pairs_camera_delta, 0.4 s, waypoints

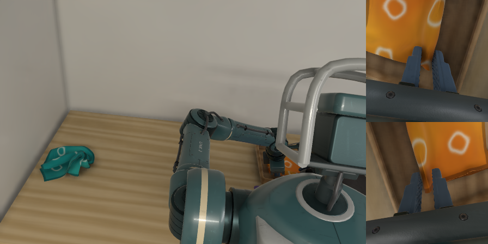R 437 184 1277, -33 52 79, 10 -81 57, 16. L 343 177 1280, 22 58 78, -10 81 -58, 17. Base. Camera 1675, 8 -82 -57

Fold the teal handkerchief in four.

R: position x=+0 y=-2 z=-20 rotation rx=-0.5 ry=+0.1 rz=-0.1 grip=+2 | L: position x=+0 y=-3 z=-20 rotation rx=-0.2 ry=-0.1 rz=+0.1 grip=+2
